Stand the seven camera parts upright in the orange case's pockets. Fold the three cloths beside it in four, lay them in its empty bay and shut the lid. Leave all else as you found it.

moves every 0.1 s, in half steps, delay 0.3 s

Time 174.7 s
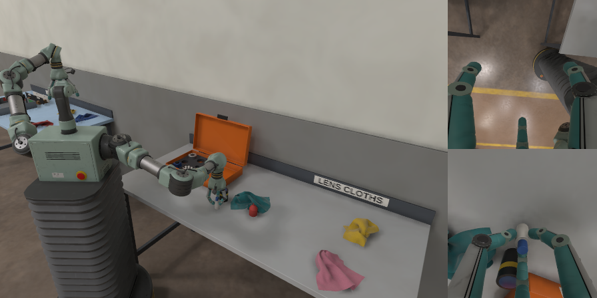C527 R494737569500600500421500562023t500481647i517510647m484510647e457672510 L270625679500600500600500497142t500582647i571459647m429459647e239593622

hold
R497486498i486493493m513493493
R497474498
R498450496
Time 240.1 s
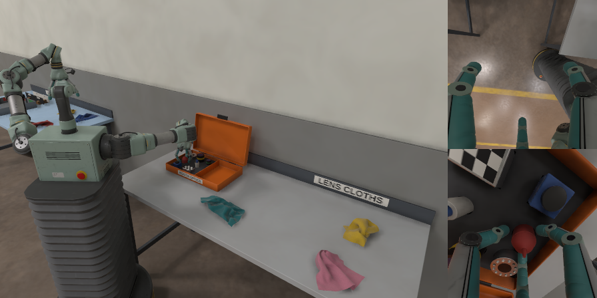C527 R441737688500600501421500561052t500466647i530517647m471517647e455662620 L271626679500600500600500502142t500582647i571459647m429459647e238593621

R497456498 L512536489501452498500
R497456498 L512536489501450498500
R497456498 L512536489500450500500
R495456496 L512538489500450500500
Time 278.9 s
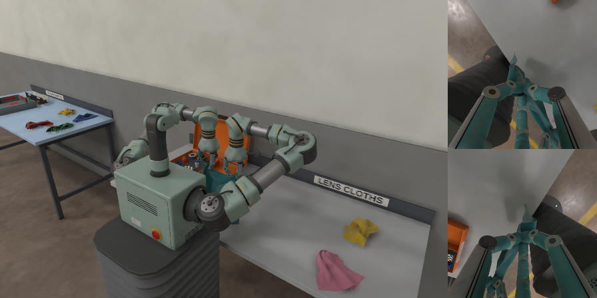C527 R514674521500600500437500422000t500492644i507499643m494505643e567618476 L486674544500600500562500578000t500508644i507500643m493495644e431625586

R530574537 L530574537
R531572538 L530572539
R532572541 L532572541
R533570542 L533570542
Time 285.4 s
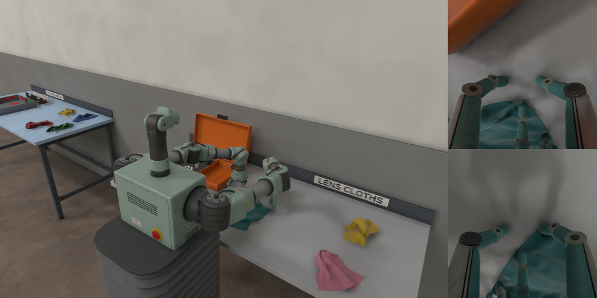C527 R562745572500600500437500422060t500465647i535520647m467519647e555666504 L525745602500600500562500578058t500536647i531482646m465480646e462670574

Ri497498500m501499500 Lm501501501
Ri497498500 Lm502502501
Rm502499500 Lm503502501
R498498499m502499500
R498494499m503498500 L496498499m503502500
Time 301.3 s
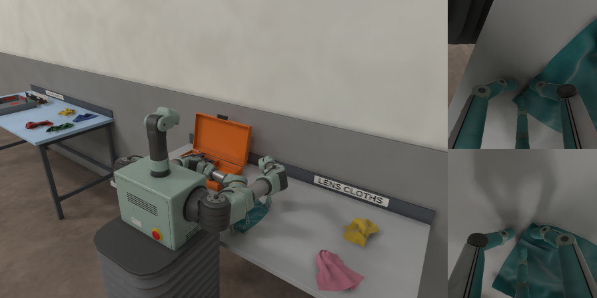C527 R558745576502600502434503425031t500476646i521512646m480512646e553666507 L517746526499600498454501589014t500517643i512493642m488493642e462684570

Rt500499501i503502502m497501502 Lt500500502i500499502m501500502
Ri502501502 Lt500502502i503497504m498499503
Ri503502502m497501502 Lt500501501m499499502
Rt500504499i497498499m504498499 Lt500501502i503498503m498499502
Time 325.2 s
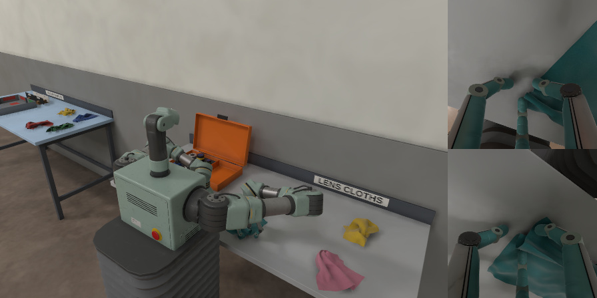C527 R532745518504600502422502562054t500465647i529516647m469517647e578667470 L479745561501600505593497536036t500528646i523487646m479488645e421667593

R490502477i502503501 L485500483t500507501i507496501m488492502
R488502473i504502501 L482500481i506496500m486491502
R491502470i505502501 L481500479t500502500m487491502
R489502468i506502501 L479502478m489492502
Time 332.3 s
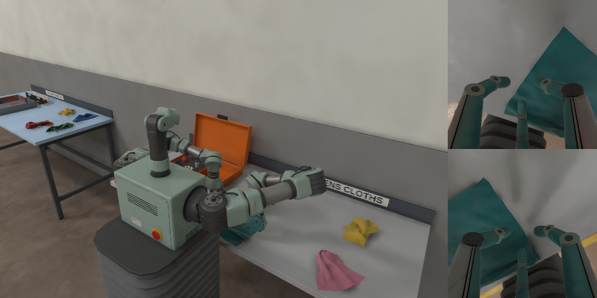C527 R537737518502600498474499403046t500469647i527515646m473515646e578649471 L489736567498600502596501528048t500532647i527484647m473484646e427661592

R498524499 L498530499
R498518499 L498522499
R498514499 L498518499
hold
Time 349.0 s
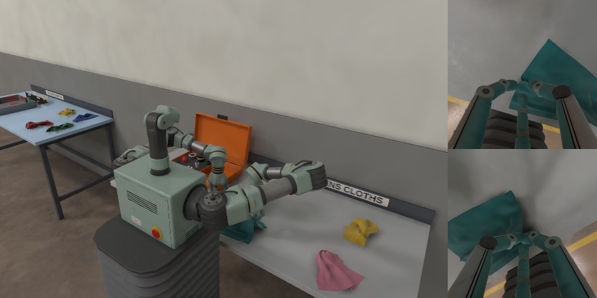C527 R537726520502600498473499404000t500492644i504501642m495506644e577641471 L494727565498600502597501525031t500524648i521488647m480489647e432655591

R496506499 L489526491500492500500i500501500m500499500
R496506499500498500500 L491526493500494500500i499500500m501500500
R496506499 L492524494
R496508499 L494522495
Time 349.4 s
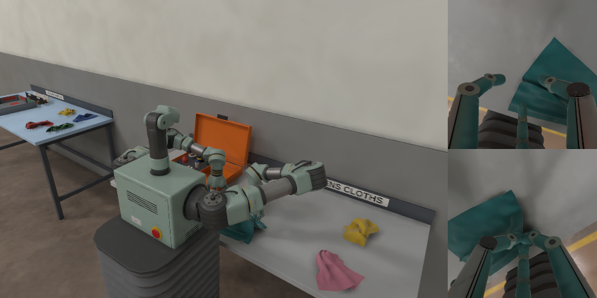C527 R537727520502600498473499404000t500492644i504501642m495506644e577642471 L493731564498600502596501529065t500540647i535479647m464480647e431658591

R496508499 L495520496
R494510498 L497520498
R493510499 L497520500
R493512499 L498520499
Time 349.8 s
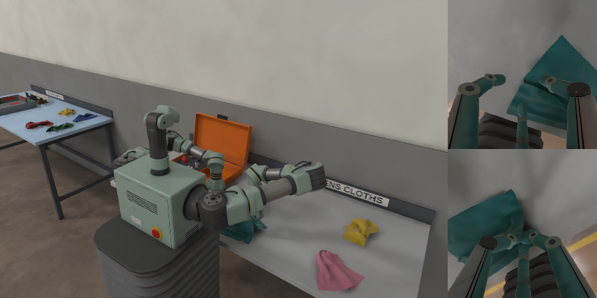C527 R536729520502600498473499404000t500492644i504501642m495506644e577643472 L492735564498600502595502531065t500540647i535479647m465480647e431661591

R494512501 L498520499
R494512501 L497520498
R496510499500498500500 L497518498
R494510498 L498516499
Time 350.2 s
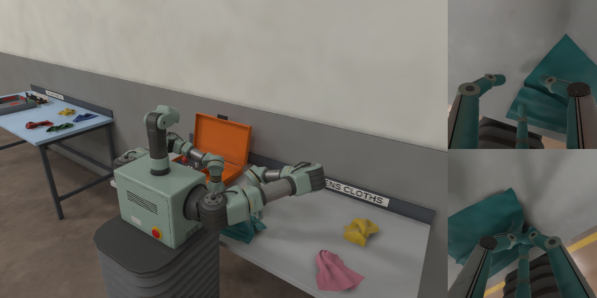C527 R536731520502600498474499404000t500492644i504501642m495506644e577644473 L492739564498600502595502531065t500540647i535479647m465480647e431663591

R496508499 L498512499
R496508499 L498510499
R496506499 L498508499
R496504499 L498508499
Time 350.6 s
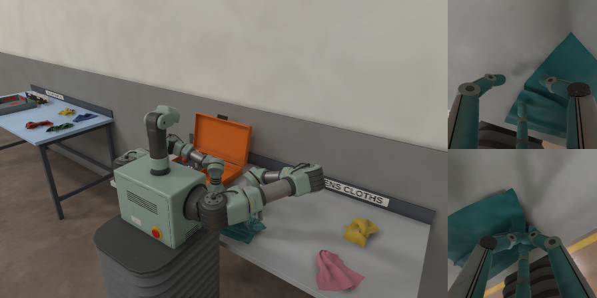C527 R535733521502600498474499403000t500492644i504501642m495506644e577645473 L492742563498600502595502531065t500540647i535479647m465480647e431665591

R496504499 L498506499
L498506499
R497502498 L498506499
L498506499
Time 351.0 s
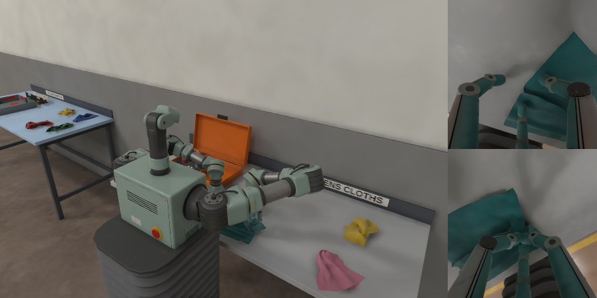C527 R535734521502600498474499403000t500492644i504501642m495506644e577646474 L492743564498600502595502531065t500540647i535479647m465480647e431666591

R497500498 L498506499
hold
R497500500
Lm499500500
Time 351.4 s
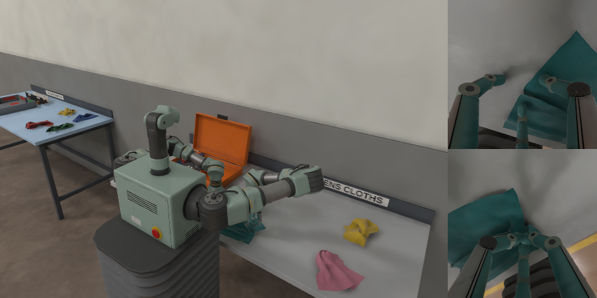C527 R535735520502600498474499403000t500492644i504501642m495506644e576647474 L492745563498600502595502531064t500540647i535479647m465480647e431667590

hold
hold
hold
Lm499501501
hold
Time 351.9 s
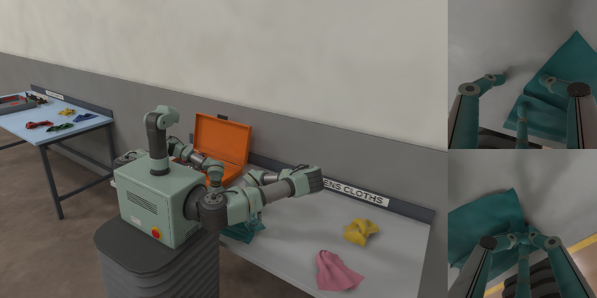C527 R534735521502600498474499403000t500491644i504501642m495506644e576647474 L492745563498600501595501531064t500540646i535479647m465479646e431667590

hold
Lt500501501
Lm499501501
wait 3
Lt500499500i499501500m500501501
Lt500495499i494504499m505504499
Lt500491498i489507497m510507498
Lt500489498i488507497m512508497
Lt500493499i493504498m508505498
Li497502500m503502500
Lt500499501i500500501m500500501
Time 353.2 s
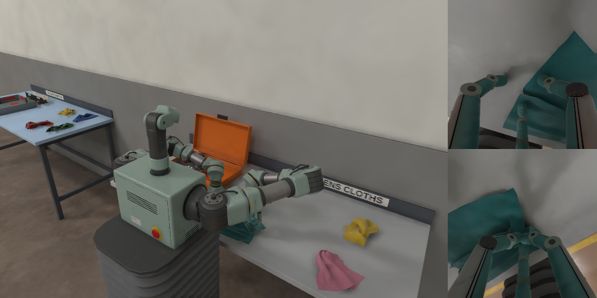C527 R534735521502600498474499403000t500491644i504501642m495506644e576647474 L492745564498600501595501531050t500534646i528484645m471484645e431667590

Li501499501m499499501
Lt500501501i502499501m498499501
Lt500504501i504498501m496497501
Lt500506501i506497501m494496501
Lt500507501i506497501m494496501
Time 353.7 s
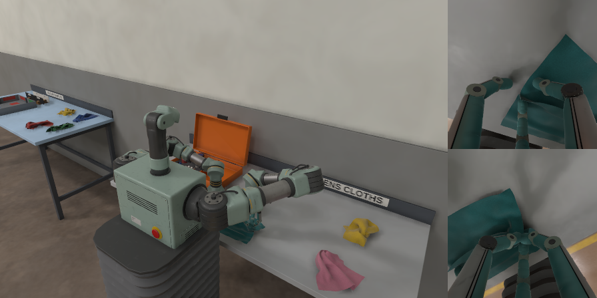C527 R534735521502600498474499403000t500491644i504501642m495506644e576647474 L492745564498600502595501531040t500529645i524486645m476486645e431667590

Lt500507501m494496502
Lt500503501i501500500m497498501
Lt500498500i496502499m502501500
Lt500493499i491505498m507505499
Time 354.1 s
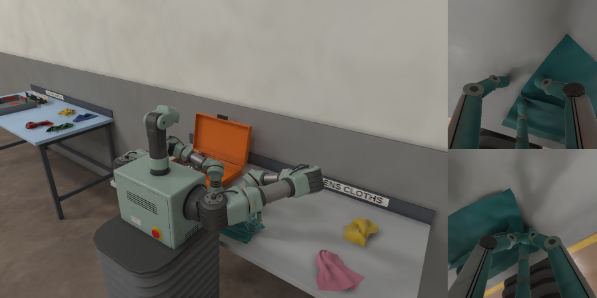C527 R534735521502600498474499403000t500491644i504501642m495506644e576647474 L492745564498600502595501531051t500533646i530483646m472483646e431667590

Lt500489497i486508496m513508496
hold
Lt500491498i490505497m510506497
Lt500496500i497501500m503502500
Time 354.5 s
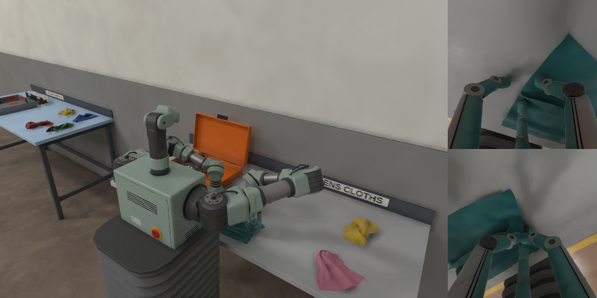C527 R534735521502600498474499403000t500491644i504501642m495506644e576647474 L492745564498600502595501531038t500528645i523487645m477487645e431667590

L497498498t500499501i500500501m500500501
Lt500501502i503499502m497498502
Lt500502502i503499502m497498502
Lt500503502i504498502m496497502
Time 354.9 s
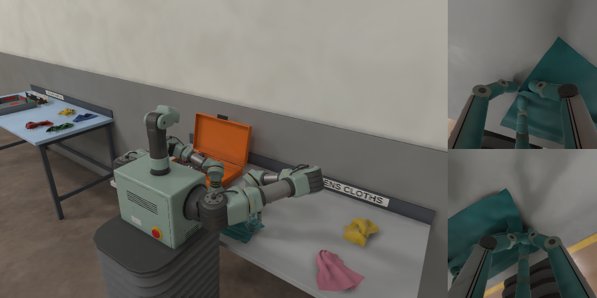C527 R534735521502600498474499403000t500491644i504501642m495506644e576647474 L492746564498600502595501531021t500521643i515491643m485491643e431667590

Lt500504502i504497502m496497502
Lt500500501i499500500m501501500
Lt500497499i493504498m506504498
Lt500495498i491505496m508505497
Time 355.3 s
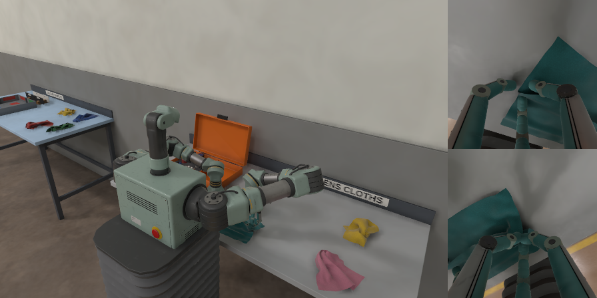C527 R534735521502600498474499403000t500491644i504501642m495506644e576647474 L492745563498600502595501531026t500521645i518490645m482489645e431667590

Lt500493498i490506496m510506496
Lt500491497i489506495m511506495
L498498499t500492497i490506495m510506495
Lt500492497i491505496m509505496
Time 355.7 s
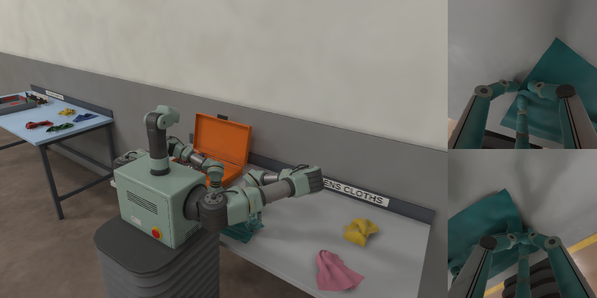C527 R535735521502600498474499403000t500491644i504501642m495506644e576647474 L492746563498600502595501531016t500518644i513493643m487492643e431667590

Li493504497
Lt500493497i492505496m507504497
Lt500492497i491505495
Lt500491497m508505496
Lt500491496i490506494
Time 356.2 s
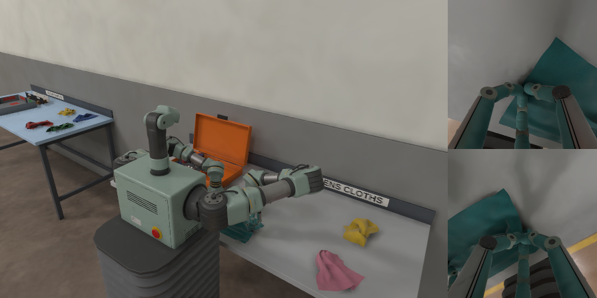C527 R534735521502600498474499403000t500491644i504501642m495506644e576647474 L492746563498600502595502531000t500511643i506496641m495497641e431668590

Lt500490496m509506495
Lt500490495i489507493m510506494
hold
Lt500489495
hold
hold
Li488508492m511507493
Lt500489494
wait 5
R498492499 L498488499
R498488499 L498476499
R498480499 L498464499
R498476499 L500454497
R497472500 L500450497
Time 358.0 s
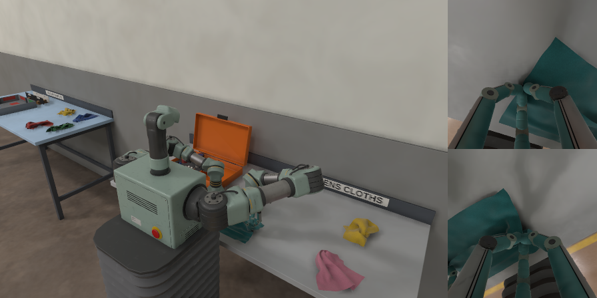C527 R534735521502600498474499403000t500491644i504501642m495506644e576647474 L492744564498600502595502531000t500511644i506496642m495496642e431667590

R499472502 L500448497
R500472500 L501450498
R502472501 L503450500
R506472502 L507450501
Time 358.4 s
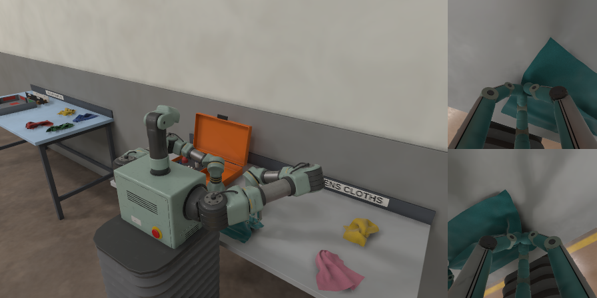C527 R534731521502600498475499403000t500491644i504501642m495506644e576645474 L492738563498600502595501531000t500511644i506496642m495497642e431663591

R509472502 L512452502
R510476500500504500500 L516454505500502500500
R508480499500508497500 L522458510501508498500
R509476495501518496500 L537462517501518496500
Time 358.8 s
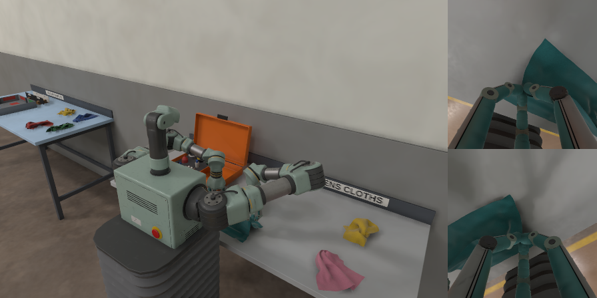C527 R535728521502600498474499403000t500491644i504501642m495506644e576642473 L493731564498600502595501531000t500511644i506496642m495497642e431658591

R509470492502526494500 L552464524502526494500
R513466490503532493500 L567466531503534493500
R516466490503536493500 L579466535503536493500
R520466491503538493500 L587468536505538491500
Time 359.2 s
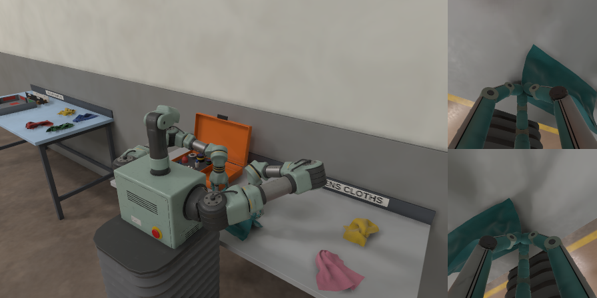C527 R537724521503600498467500406000t500491644i504501642m495506644e577640471 L498724566500600502597500524000t500511644i506496642m495497642e434653590

R522468495503540493500 L591468534505538491500
R521468496503540493500 L593468534505540491500
R521470499503538493500 L593468531503540493500
R520470501503538493500 L594468529505540491500
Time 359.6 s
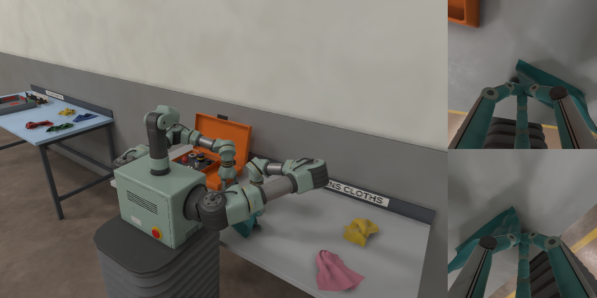C527 R540719520507600499449503414000t500491644i504501642m495506644e577637468 L512720572504600504600496505000t500511644i506496642m495497642e442649587

R520470503503538493500 L593466528505538491500
R516472505503536493500 L590468526505536491500
R515474507503534493500 L582470522503534493500
R511478506502528494500 L564476516502526494500
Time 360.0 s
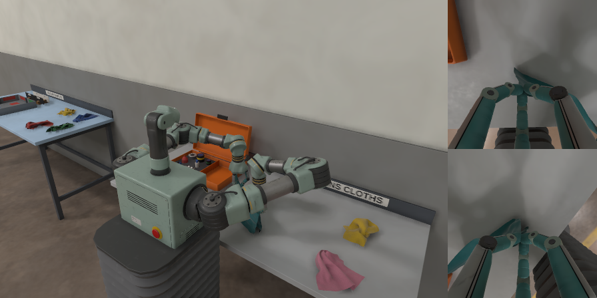C527 R544715520510599500435506425000t500491644i504501642m495506644e578636466 L525716576508600504599493486000t500511644i505496642m495497642e449647584

R506484505501520496500 L545482511502520494500
R503490502 L525488504
hold
R497496500501502498500 L503496500501502498500
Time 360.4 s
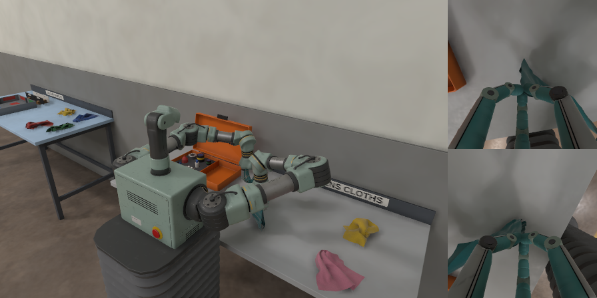C527 R547711521513599499422510438000t500491644i504501642m495506644e577633466 L539711580512599504594489468000t500511644i505496642m495497642e460646576

hold
hold
hold
hold
